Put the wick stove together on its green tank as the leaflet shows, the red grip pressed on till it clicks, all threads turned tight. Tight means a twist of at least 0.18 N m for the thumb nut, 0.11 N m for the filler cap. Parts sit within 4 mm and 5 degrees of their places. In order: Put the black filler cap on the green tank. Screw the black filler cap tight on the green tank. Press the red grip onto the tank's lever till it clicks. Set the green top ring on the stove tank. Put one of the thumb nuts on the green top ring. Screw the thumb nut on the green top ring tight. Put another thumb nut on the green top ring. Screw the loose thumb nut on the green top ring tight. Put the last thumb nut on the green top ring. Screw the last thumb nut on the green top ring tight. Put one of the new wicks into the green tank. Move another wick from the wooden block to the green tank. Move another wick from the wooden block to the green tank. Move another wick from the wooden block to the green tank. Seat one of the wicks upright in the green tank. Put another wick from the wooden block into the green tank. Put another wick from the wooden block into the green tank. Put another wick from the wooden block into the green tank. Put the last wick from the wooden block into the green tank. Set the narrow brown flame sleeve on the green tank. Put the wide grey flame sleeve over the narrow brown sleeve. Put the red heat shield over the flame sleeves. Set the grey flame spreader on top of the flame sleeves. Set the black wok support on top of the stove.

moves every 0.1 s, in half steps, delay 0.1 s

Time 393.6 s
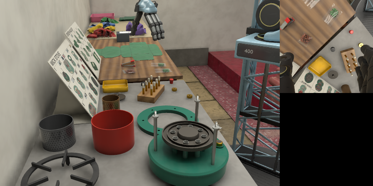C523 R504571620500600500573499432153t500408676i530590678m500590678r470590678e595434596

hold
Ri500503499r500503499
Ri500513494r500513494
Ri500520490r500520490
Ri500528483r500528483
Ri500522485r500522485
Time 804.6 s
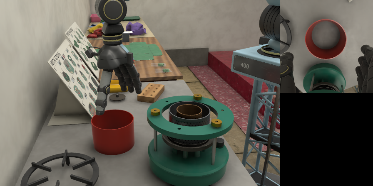C523 R476592459501600501547499588153t500407676i530591678m500591678r470590678e553436480

R483558509
R494548502
R500528500
hold
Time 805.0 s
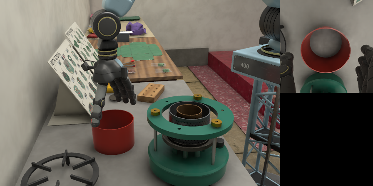C523 R473603461501600501547499588153t500407676i530591678m500591678r470590678e543443479

hold
hold
R500514498
R500528498e484512503
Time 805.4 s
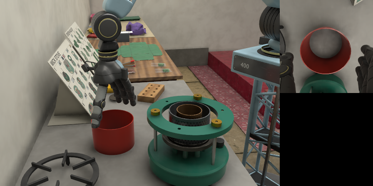C523 R473604461500600501547499588153t500407676i530591678m500591678r470590678e543443479

R500534498
R500530500t500502500i500498500m500498500r500498500
R502524500t500506500i500495500m500495500r500495500
R500520498t500509500i500492500m500492500r500492500
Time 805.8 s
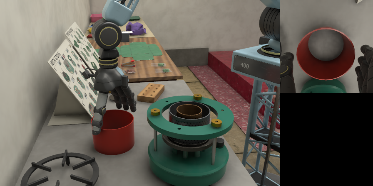C523 R473610461501600501547499588153t500408676i530589678m500589678r470589679e539446479

R500512500t500510499i500490500m500490500r500491499
Rt500509499i500490499m500490499r500490499
Rt500508499i500490499m500490499r500490499
R500498500t500497500i500501500m500499500r500501500
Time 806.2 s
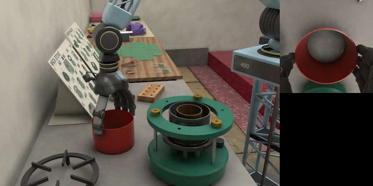C523 R473612461500600501547499588139t500418676i530576678m500580677r470576678e537448478

Rt500502503i500502501m500497502r500502501
Rt500508504i500499502m500496503r500500502
Rt500511503m500495502r500496501
Rt500512502i500494501m500491502r500494501
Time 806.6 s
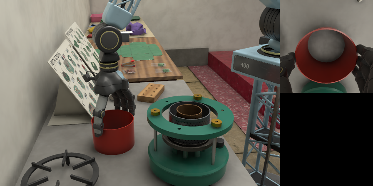C523 R473612461500600501547499588140t500417677i530577679m500580678r470577679e537448478

R500498500r500495500
R500482500i500494500m500489501
R502460500m500490502
R504430500i500496501
R506408496
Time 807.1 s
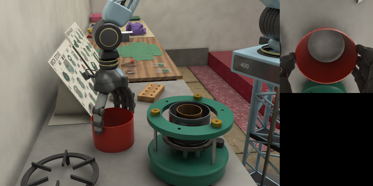C523 R473609461500600501547499588138t500419677i530574679m500579678r470574679e540446478

R508394495500498500500e567446517
R515392493500494500500
R519398491500492500500
R525406486500492500500
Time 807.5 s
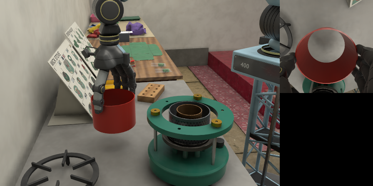C523 R475588460500600501545499589138t500419677i530575679m500580678r470574679e553435481

R531414482500490498500
R538418481500488498500
R544428477500484498500
R550438474500482498500
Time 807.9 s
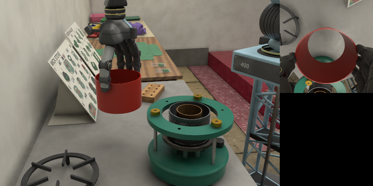C523 R480572457499600501540500592138t500419677i530575679m500580678r470574679e567427482

R554450470500480500500
R559460468500480500500
R571470463500476498500
R582480458500472498500
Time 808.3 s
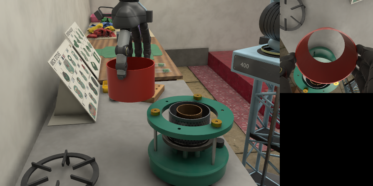C523 R492559451499600501526500597138t500419677i530575679m500580678r470574679e581421482

R594488451500468498500
R605492446500466498500
R611496440500462498500
R609498442498462500500
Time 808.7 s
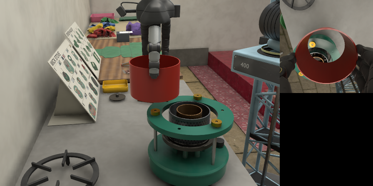C523 R511556441499600501504499600138t500419677i530575679m500580678r470574679e595417482

R592506451498468500500
R569516465500478498500
R538528479500488498500
R517534491498494498500
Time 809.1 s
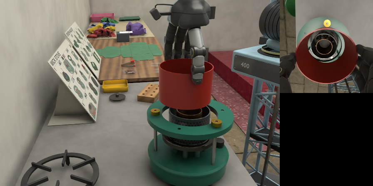C523 R530558431499600500482499598138t500419677i530575679m500580678r470574679e605415482

R504524498
hold
hold
hold
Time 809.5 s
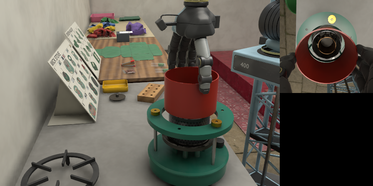C523 R532563430500600500479500598138t500419677i530575679m500580678r470574679e603416481

hold
hold
R500518502502500500500
R502542502
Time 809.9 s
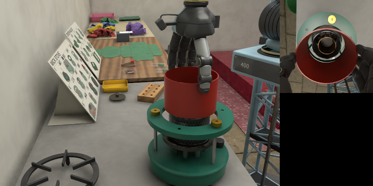C523 R532563430499600500479500598138t500419677i530575679m500580678r470574679e603416481

R500568502502498500500e443512487
R500582502
R502578502
R502562498
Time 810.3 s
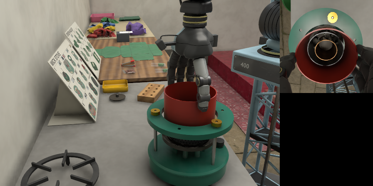C523 R532577430500600501478499598138t500419677i530575679m500580678r470574679e592418478

R502538498
R500522500
R500514502
R500512500t500509502i500496500m500489502r500496501
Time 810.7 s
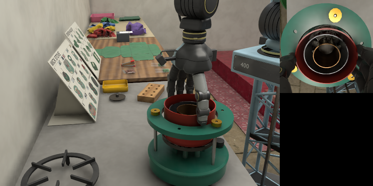C523 R532585430499600501478499598138t500419677i530575679m500580678r470574679e583421475

hold
R500502500
hold
hold
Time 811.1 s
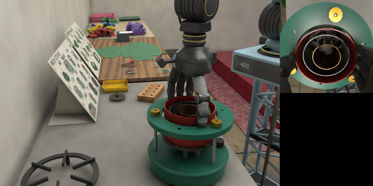C523 R532586430499600501478499598138t500418676i530574679m500579678r470574679e582422474

hold
Rt500505501i500498500m500495501r500498500
R500498500t500501500i500499500m500499500r500499500
Rt500499500i500501500m500501500r500501500
hold
Rt500499500i500502500m500501500r500502500
Rm500501500
Rt500496500i500504500m500504500r500505500
Rt500495500i500508500m500505500r500508500
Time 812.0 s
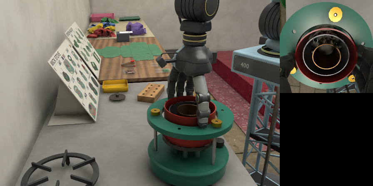C523 R532586430499600501478499598143t500416676i530577678m500582678r470576679e582421474

Rt500497500i500508500m500503501r500508500
hold
R500496500r500502499
R500484500
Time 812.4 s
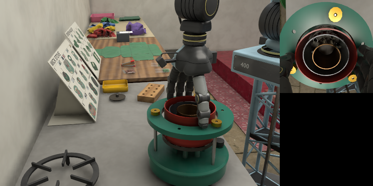C523 R532586430499600501478499598151t500412676i530585678m500586678r470585679e582421474

R500472500
R500460502
R498456506500498500500
R495462512500494500500
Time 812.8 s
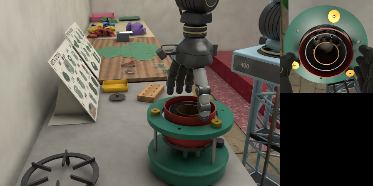C523 R532580430499600501478499598151t500412676i530585678m500586678r470585678e587420476

R493474513500492500500
R495488508
hold
R500500500
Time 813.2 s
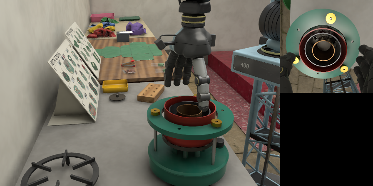C523 R531575432499600501474499597151t500412676i530585678m500586678r470585678e592418479

hold
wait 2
Ri500505498r500505499
Rt500498500i500517494m500502500r500513496
Rt500497500i500526488m500504500r500527488
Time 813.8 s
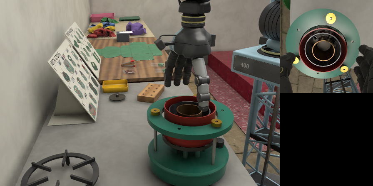C523 R531575432499600501474499597151t500412676i530586678m500586678r470586678e592418479

Rt500496500i500527485m500504500r500528485
Ri500518489
Ri500512492r500513491
Ri500508494r500509493
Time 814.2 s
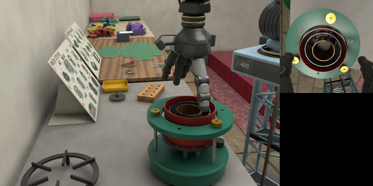C523 R531575432499600501474499597153t500408676i530616664m500590678r470616664e592418479

Ri500505495
Rt500502500i500503497m500499500
R498488506500496500500t500505500i500502498m500496500
R493472513500492500500t500508500m500492500
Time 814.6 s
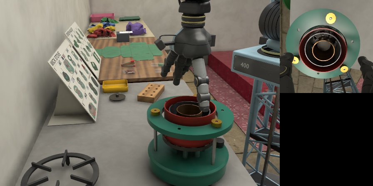C523 R531575432499600501474499597153t500408676i530623658m500590678r470622659e592418479

R483472537500480500500t500509500m500491500
R471486560500466500500t500510500m500490500
R460508581500454500500t500510499m500490499
R453520591500448500500m500490499
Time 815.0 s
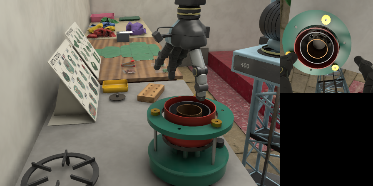C523 R528571439499600500461499592138t500418676i530624657m500579679r470622660e596417482

R450528596502444500500t500506500m500490500e459508531
R450532602502442500500t500506500m500490500
R447534608502440500500t500507500m500489500
R445534610500438500500t500508500m500489500
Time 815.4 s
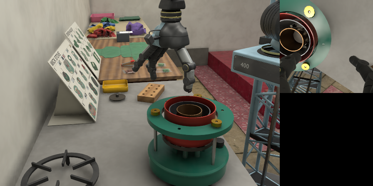C523 R518576458499600500429500571117t500426676i530624657m500566678r470622660e589418488

R446532606500438500500t500508500m500489500
R443534610502436502500t500508500m500489500
R441536614502436502500t500509500m500488500
R443536614502436500500t500509500m500488500e446532576
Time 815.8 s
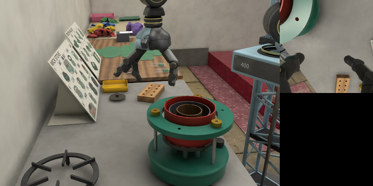C523 R507583481500600499405500532095t500435676i530624657m500553678r470622660e577423498

R443534614502434500500t500509500m500488500e449536584
R443534614502434502500t500509500m500488500e453538587
R441534612500436502500t500509500m500488500
R441536612500436502500t500510500m500488500
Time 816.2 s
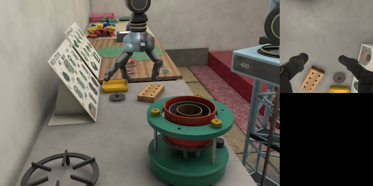C523 R495590504501600499401500485071t500445676i530624657m500539678r470622660e566430515

R441536614502434502500t500511500m500489500
R443534614502434502500t500511500m500495500
R443534612502436502500t500512500m500496500
R443538610502438502500t500512500e477566594
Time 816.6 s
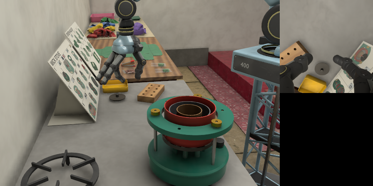C523 R483598527501600498419500442047t500456676i530624657m500526678r470622660e558441534

R446542602502440502500t500512500m500498500
R455548589502448502500t500505500m500498500
R464554571502458502500t500503499i500498502m500493498r500502498
R474562552502470500500t500502500i500501500m500499500r500503497
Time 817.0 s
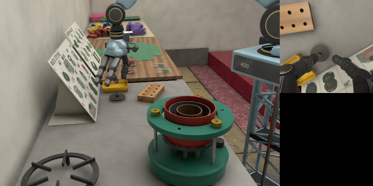C523 R472606549501600498450499414032t500469676i530624657m500524678r470622660e553455553

R481566535502480500500t500506500m500501500
R489560515502490502500t500504499i500499501m500498499r500503498
R496546504t500501500i500499500m500502500r500503497
R500524498t500502500i500501499r500503497
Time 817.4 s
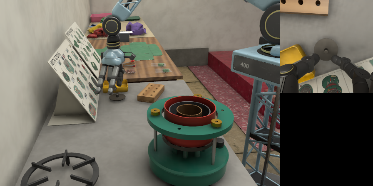C523 R468618557502600499464499407028t500472676i530624657m500522678r470621660e548467560

Ri500504497m500503501
Ri500503497
R502498500i500502498
Ri500501499
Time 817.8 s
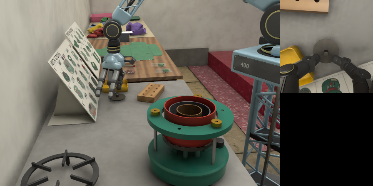C523 R467623557501600499465500406027t500474676i530624658m500523678r470624657e546468560

hold
R500504500
R500508500
R500512498
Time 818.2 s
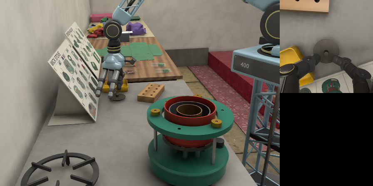C523 R468623557501600499465500406026t500474676i530624657m500523678r470624657e546468560

R500512498
R502512498
R500510500
R500510500
